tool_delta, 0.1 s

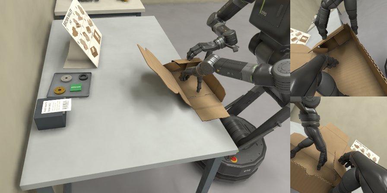R 309 667 1085, -49 85 -18, -82 -52 -23, 89, tips 15 -7 124, 20 97 125, 4 96 125, -12 93 122, -28 93 108. L 278 733 967, -1 100 2, 45 2 -89, 95, tips 16 7 123, 21 -104 125, 5 -101 126, -12 -104 122, -28 -102 104. Base. Camera 1551, 3 65 76, 100 -4 0

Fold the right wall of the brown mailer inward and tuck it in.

R501500502500500500483t501507502i501494501m500500500r500498500l500499500 L494509461501499490499t499501501i500500500m500501500r500499500l500499499 B500500500
